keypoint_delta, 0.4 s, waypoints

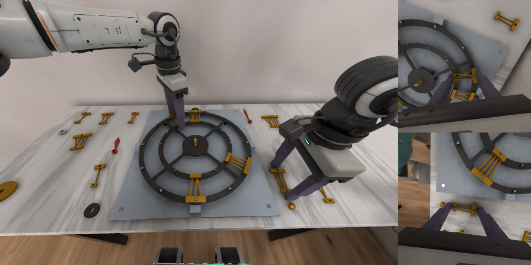R 225 340 160, 0 100 0, 0 0 100, 82. L -84 313 382, 0 100 0, -52 0 85, 67. Base. Head 0 46. Camera 357, 0 72 70, 100 0 0

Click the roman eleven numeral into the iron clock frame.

R500503500500499500500500500 L500504500505499492495499509 B500500500 E500500
